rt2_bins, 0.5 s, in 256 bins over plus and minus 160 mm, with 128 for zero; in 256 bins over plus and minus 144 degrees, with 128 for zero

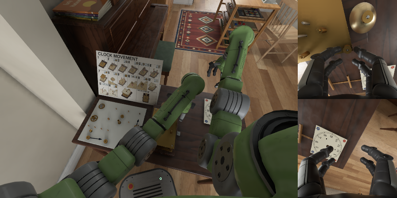R 521 -501 204, 0 0 -100, 100 0 0, 69, tips 18 -43 146, 18 43 147, -18 43 147, -18 -43 147. L 396 -256 115, 0 1 -100, 75 -66 -1, 28, tips 19 22 147, 18 -22 147, -18 -21 146, -18 21 147. Base. Camera 104 -19 752, 55 -12 -82, -21 -98 0

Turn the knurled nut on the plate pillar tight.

0 128 128 128 128 128 128 114 128 128 128 128 128 128 128 128 128 128 128 128 142 126 128 128 128 182 197 128 128 128 128 128 128 128 128 128 128 128 128 128 128 128
